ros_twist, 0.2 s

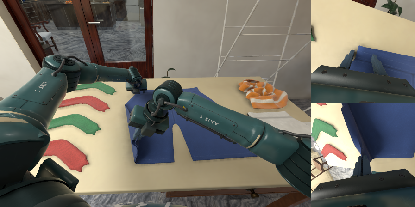R 329 234 262, -15 43 -89, 45 -77 -44, 3. L 656 460 169, 50 28 -82, 52 -85 3, 51. Base. Head 29 40. Camera 104 41 651, 67 37 -64, 48 -88 0

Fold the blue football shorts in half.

right_twist: {linear: {x: 0.000, y: 0.000, z: 0.000}, angular: {x: 0.00, y: 0.00, z: 0.00}}
right_gripper: {position: 0.000}
left_twist: {linear: {x: 0.004, y: 0.003, z: -0.004}, angular: {x: 0.00, y: 0.00, z: 0.00}}
left_gripper: {position: 0.052}
cmd_vel: {linear: {x: 0.000, y: 0.000}, angular: {z: 0.00}}
head: {pan: 0.00, tilt: 0.00}
